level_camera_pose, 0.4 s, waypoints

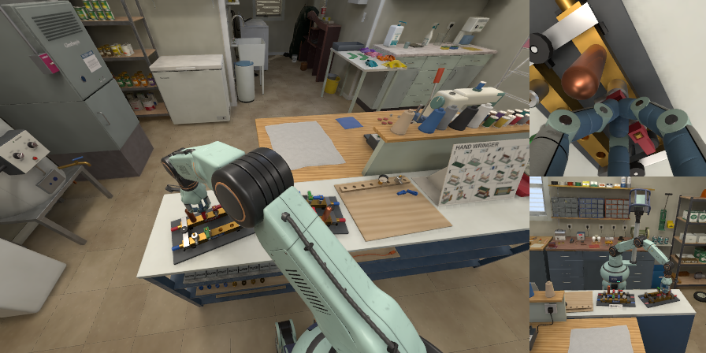R -257 614 393, 0 100 0, 60 0 80, 0, tips 0 -6 147, 6 4 147, -5 4 147. Base. Head -6 47. Camera 714, 0 73 68, 100 0 0
R436654348500600500560500580000t500500500i500500500m500500500 B500500500 E500500

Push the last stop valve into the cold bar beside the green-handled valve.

R436651348500600500560500580000t500509495i490494494m512492493 E499500
